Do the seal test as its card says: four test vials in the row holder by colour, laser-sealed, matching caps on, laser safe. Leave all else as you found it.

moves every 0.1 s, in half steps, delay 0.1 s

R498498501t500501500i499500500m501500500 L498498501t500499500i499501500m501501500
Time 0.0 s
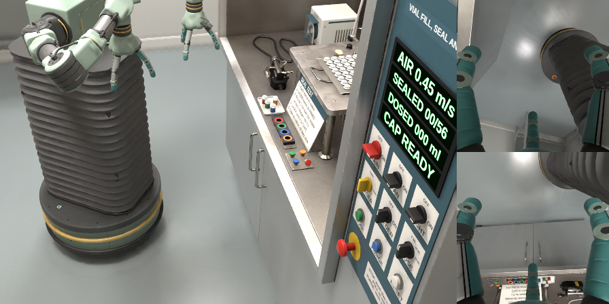C539 R422722625500600500540500592142t500418647i571541647m429541647e391684566 L475733696500600500460500408142t500582647i571459647m429459647e481690764

R499504487500502500500t500509500i492496500m508496500 L499502496500510500500t500491500i492505500m508505500
R502512467500504500500t500512500i490494500m510494500 L503508486500524500500t500488500i490506500m510506500
R504522441500508500500t500511500i491494500m509494500 L508512477500536500500t500489500i490505500m510505500
R507530419500512500500t500507499i491495499m509495499 L508514473500540500500t500492500i490505500m510505500
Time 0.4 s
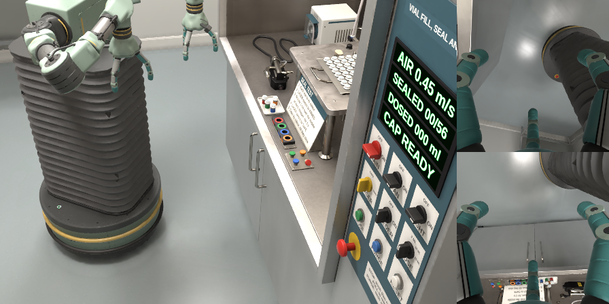C539 R422723622500600500541500591127t500429647i562536647m438536647e389685565 L475734695500600500452500412127t500572647i562464647m438464647e481690763

R508536405500514500500t500506500i491495500m509495500 L507516473500542500500t500494500i490505500m510505500
R509538401498514500500t500505500i491495500m509495500 L507516473500542500500t500495500i491506500m509506500
R510540399499514498500t500506500i490494500m510494500 L508516475500542500500t500495500i491506500m509506500
R510540399498514500500t500507500i490494500m510494500 L510514478498542500500t500493500i490506500m510506500
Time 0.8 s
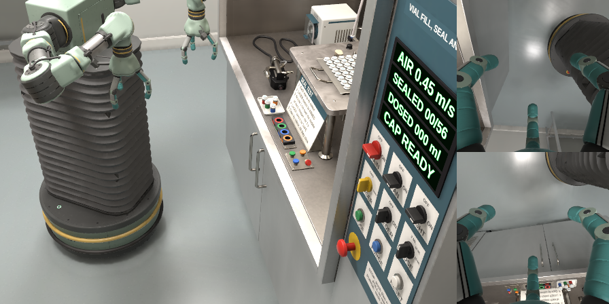C539 R424730604500600500549500587105t500436647i551530647m449530647e376689559 L477738689499600500430500428104t500563647i551471647m449471647e482689759

R508540399498514500500t500508500i490494500m510494500 L508516477498542500500t500492500i490506500m510506500
R509538401498514500500t500508500i490494500m510494500 L508516477500542500500t500491500i490506500m510506500
R509538403498514500500t500508500i490494500m510494500 L508516475500542500500t500492500i490506500m510506500
R508536405498514500500t500508500i490494500m510494500 L508514475500542498500t500492500i489506500m511506500
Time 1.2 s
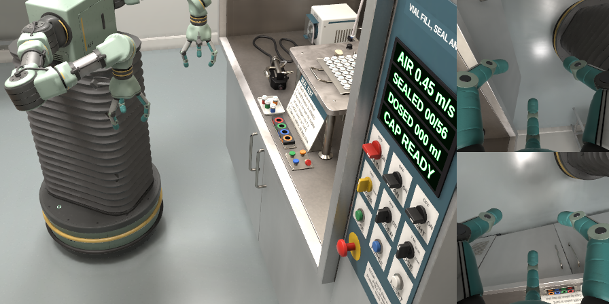C539 R426737587500600500555500583083t500445647i540523647m460523647e365693556 L479741685499600500415499447082t500555647i540477647m460477647e483689755

R507530419498510500500t500509500i489494500m511494500 L510514476498542500500t500492500i489506500m511506500
R506522440499508498500t500512500i489494500m511494500 L508516477500542500500t500489500i489506500m511506500
R502512466t500512500i491495500m510495500 L510516478500542500500t500488500i489506500m511506500
R501504486t500512500i495497500m505497500 L508516477500542500500t500487500i490506500m510506500
